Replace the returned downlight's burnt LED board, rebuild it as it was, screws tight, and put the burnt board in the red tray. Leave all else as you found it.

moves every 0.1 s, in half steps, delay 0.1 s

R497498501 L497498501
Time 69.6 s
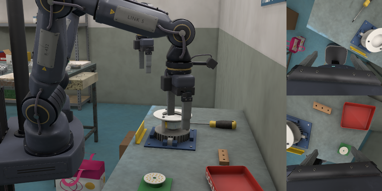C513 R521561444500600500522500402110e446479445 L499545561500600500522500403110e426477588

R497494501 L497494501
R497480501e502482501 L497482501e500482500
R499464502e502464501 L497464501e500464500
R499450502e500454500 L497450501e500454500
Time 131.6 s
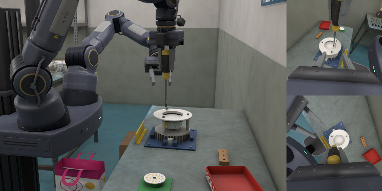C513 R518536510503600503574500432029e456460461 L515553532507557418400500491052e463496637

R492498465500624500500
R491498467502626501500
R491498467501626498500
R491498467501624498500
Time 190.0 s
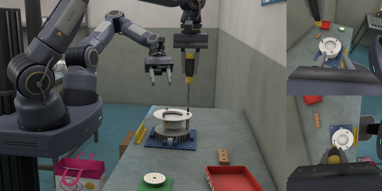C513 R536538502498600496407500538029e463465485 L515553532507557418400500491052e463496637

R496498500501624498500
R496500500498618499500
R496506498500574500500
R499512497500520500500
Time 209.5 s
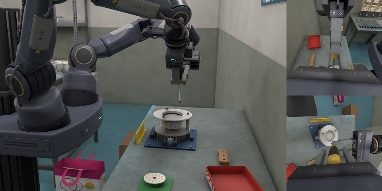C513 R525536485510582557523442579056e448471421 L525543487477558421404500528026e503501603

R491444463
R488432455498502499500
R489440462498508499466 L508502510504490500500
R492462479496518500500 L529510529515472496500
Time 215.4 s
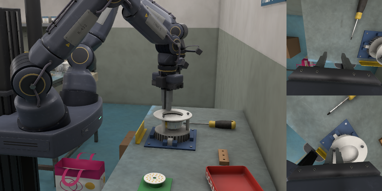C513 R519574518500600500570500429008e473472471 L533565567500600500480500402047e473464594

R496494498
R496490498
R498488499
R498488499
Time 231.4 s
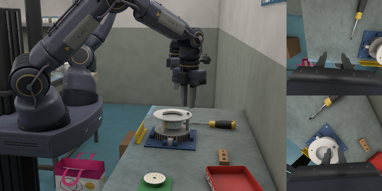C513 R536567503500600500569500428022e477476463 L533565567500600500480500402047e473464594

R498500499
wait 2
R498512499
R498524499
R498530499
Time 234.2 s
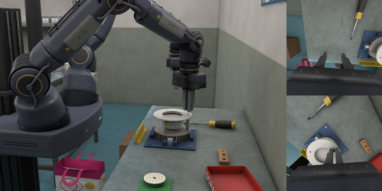C513 R536569502500600500569500428008e478476463 L533565567500600500480500402047e473464594

R525470465
R541486444
R553496428
R558504417
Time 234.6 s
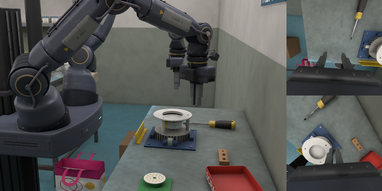C513 R543564494500600500569500428008e477476460 L533565567500600500480500402047e473464594

R561510416500500500500
R555528424
R548546434
R535566452
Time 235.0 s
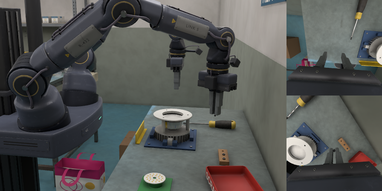C513 R555568478500600500569501428008e483484455 L533565567500600500480500402047e473464594

R524576467
R511572481
R503552493
R498534499
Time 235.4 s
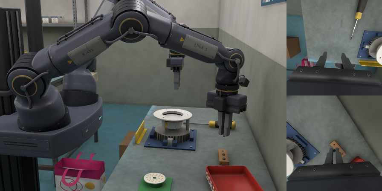C513 R560582471500600500569500428008e489494453 L533565567500600500480500402047e473464594

R497516501
R498506499
R498504499
hold
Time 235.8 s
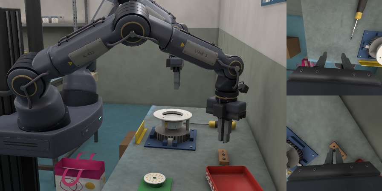C513 R560586471500600500569500428008e490497453 L533565567500600500480500402047e473464594

hold
hold
R497516501
R497534501
R496538500
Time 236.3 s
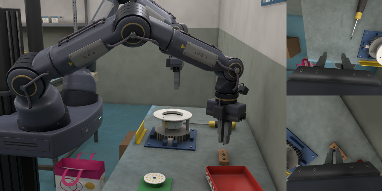C513 R560589472500600500569500428008e490497453 L533565567500600500480500402047e473464594

R498526499
R498516499
R498510499
hold
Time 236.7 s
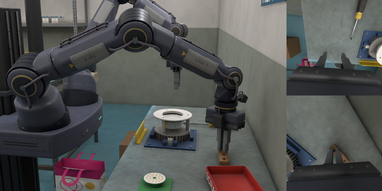C513 R560594472500600500569500428008e492500453 L533565567500600500480500402047e473464594

hold
R498500499500500500514 L494498475
L490496445
L484496415
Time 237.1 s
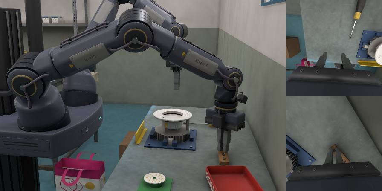C513 R560594472500600500569500428008e492501453 L533565564500600500480500402047e473464594

L483494399e525504470
L480494390e530506463
R499496497 L480494385e532508455
R499474497 L480494385
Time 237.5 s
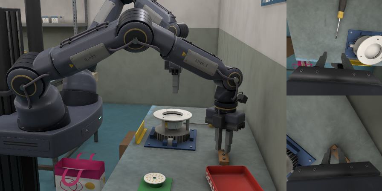C513 R560594472500600500569500428021e492501453 L529564544500600500480500402047e477464588

R495446497500502500540 L480494391
R484424497500508500540 L482496410
R467420491500516500540 L488500431
R444430483500530500540 L491512456
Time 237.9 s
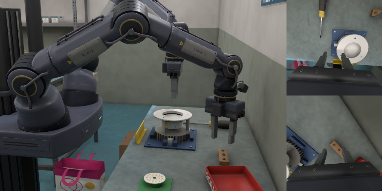C513 R558583471500600500567500425057e489495453 L526563523500600500480500402047e483465577

R421444475500542500540 L495522473
R405460467500550500500 L496522489
R395468465500556500500 L497514497
R393472464502558501500e422434473 L497508501
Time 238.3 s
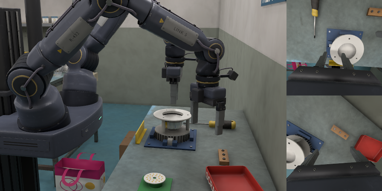C513 R542573465501600500541500409105e477479448 L525567518500600500480500402047e486467572

R393472464502558501500e419442476 L499504502
R393474464499558502500 L499502502
R401476467499552502500
R420480474499542502500
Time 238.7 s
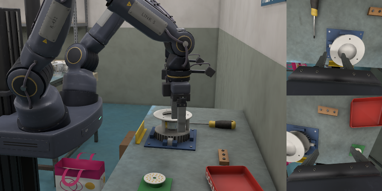C513 R520567458501600500500500400105e459465444 L525568518500600500480500402047e486468572

R442484482502532501500
R468492492502518501500
hold
hold
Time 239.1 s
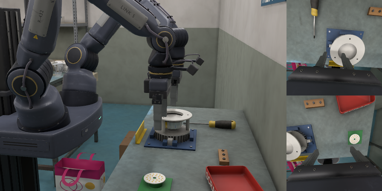C513 R510565454501600501480501402105e447460442 L525568518500600500480500402047e486468572

hold
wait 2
R499498502
L497498503
R499498502
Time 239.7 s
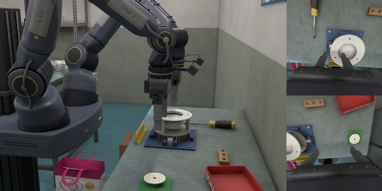C513 R510565454500600501481501402105e448460442 L525568518500600500480500402047e486468572

R499498502
hold
hold
L500518500500498500500
L500538500
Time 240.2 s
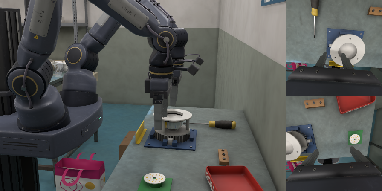C513 R510565454500600501481501402105e448460443 L525568518500600500480500402047e486468572

L498542499
L497530501
L497514501
hold
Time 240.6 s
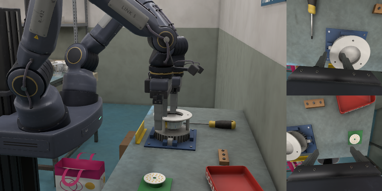C513 R510565454500600501481501402105e448460442 L525576518500600500481500402047e489470570

hold
L498498499500500500482
hold
hold
L499500502
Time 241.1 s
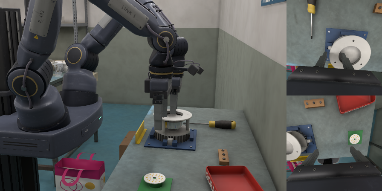C513 R510565454500600501481501402105e448460442 L525576518500600500481500402047e490470570

hold
hold
L497496501
L497484501501500498496
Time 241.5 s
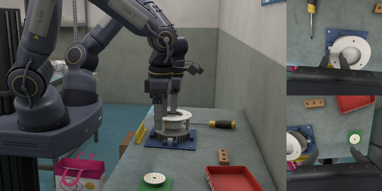C513 R510565454500600501481501402105e448460442 L525576518500600500481500402032e490470570

L497472501
L497476501
L500488500
L500496500
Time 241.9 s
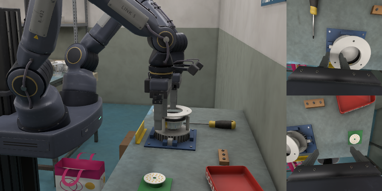C513 R510565454500600501481501402105e448460442 L525572518500600501481501402032e488469570

hold
R499498506 L499496502
R504498528 L502490510
R512496554 L505484522
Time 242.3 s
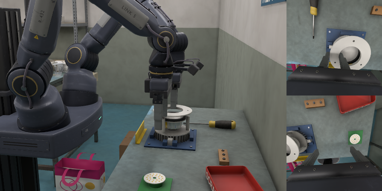C513 R510565455500600501480501402105e448460443 L526572518500600501481501402032e488469570

R519496584 L513486548
R523494603 L522494572
R526494616 L532498594
R530494617 L535498606e490504559
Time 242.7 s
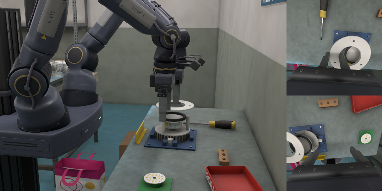C513 R515564473500600500481500402105e453460449 L529570529500600500481500402032e485468576

R529496615 L537498612
R525496608 L536498609
R522496596500498500500 L537498610
R517500572 L536498607498500499500
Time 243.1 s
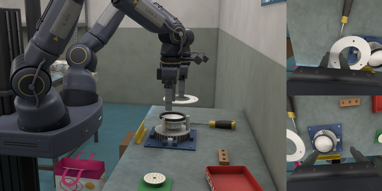C513 R521563497500600500481500402105e462463461 L537570552500600500481500402032e483468588

R510512544 L534502602
R503522526 L533508601
R502520510 L529524586
R499514502 L521544565
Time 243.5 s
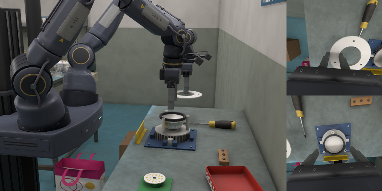C513 R523566505500600500481500402105e467467468 L545572574500600499481499402032e482470596

R498508499 L513570539
R497506497 L507586523
L502586510
L499568502
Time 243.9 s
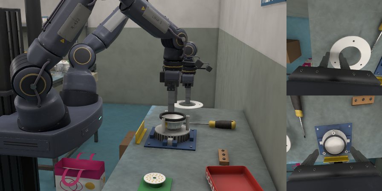C513 R523568506500600500481500402105e468467469 L548589582500600499481499402032e490479599

R496498498 L497548497e524528505
L497530497501500498515e515520505
L497514497
hold
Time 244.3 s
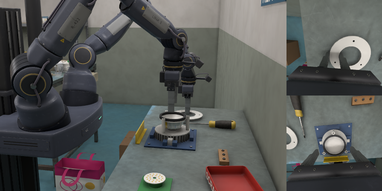C513 R523568506500600500481500402105e468467469 L548597582501600500481500402033e493483600

hold
L498494499
L498472499
L498450499
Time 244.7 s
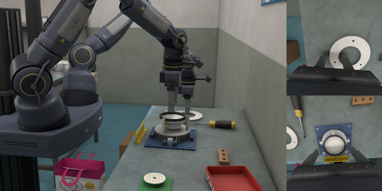C513 R523568506500600500481500402105e468467469 L548595582501600500481500402047e493482600

L496440498
L498446499
L498466499
hold
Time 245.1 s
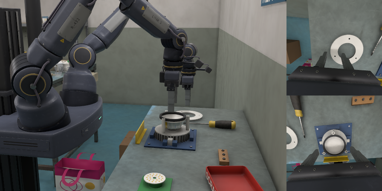C513 R523568506500600500481500402105e468467469 L548585582501600500481500402047e488477599

hold
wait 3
R497498497 L499498497
hold
L499498497
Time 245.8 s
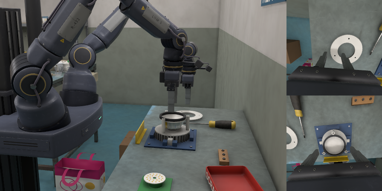C513 R523568505500600500481500402105e468467468 L548585582501600500481500402047e488477599

hold
hold
R498526499
R498552499
R499554497500502500500
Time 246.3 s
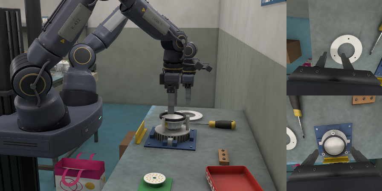C513 R523574505500600500481500402105e470469470 L548585582501600500481500402047e488478599

R499536497
R496520498
hold
R498498499
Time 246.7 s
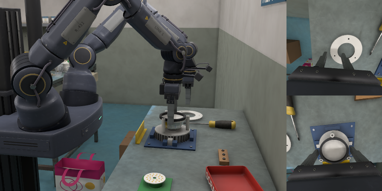C513 R523579505500600500480500402105e472471471 L548585582501600500481500402047e488478599

R498496499501500498484
hold
R498498499
hold
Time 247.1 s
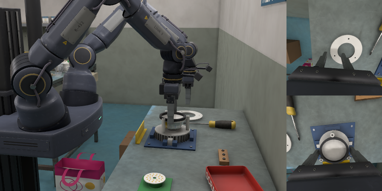C513 R523579505500600500480500402093e472471470 L548585582501600500481500402047e488478599

R498498499
R498488499
R498478499500500500496
R498470499
R497470497
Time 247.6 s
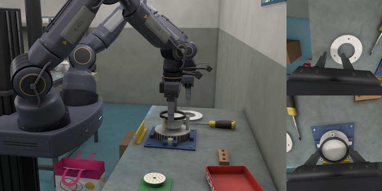C513 R523577505500600500480500402092e471470470 L548585582501600500481500402047e488478599

R499478497
hold
hold
hold
